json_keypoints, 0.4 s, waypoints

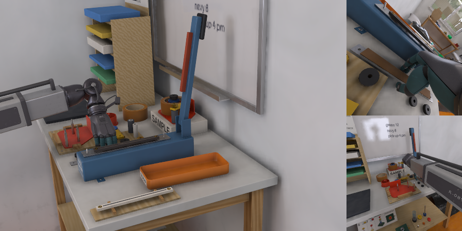R 569 -321 795, 1 -1 -100, -41 -91 0, 37, tips 15 22 122, 24 74 123, 7 73 123, -8 29 72, -17 31 63. Base. Camera -313 -1432 1444, 69 63 -35, 66 -75 -4
{"arm": {"points": [567.7, -319.9, 915.4, 580.6, -295.0, 795.3, 557.2, -346.6, 795.4], "thumb": [15.1, 21.7, 121.8], "index": [24.0, 73.5, 123.0], "middle": [6.7, 73.1, 122.5], "ring": [-8.3, 29.1, 72.0], "little": [-17.4, 31.0, 63.0]}, "base": [0.0, 0.0, 0.000]}

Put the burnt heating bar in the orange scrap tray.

{"arm": {"points": [568.2, -320.0, 1003.3, 581.3, -294.8, 883.2, 557.6, -347.0, 883.4], "thumb": [15.3, 21.2, 121.9], "index": [23.9, 73.7, 122.4], "middle": [6.7, 73.4, 122.5], "ring": [-8.5, 30.9, 76.9], "little": [-17.4, 31.8, 70.4]}}
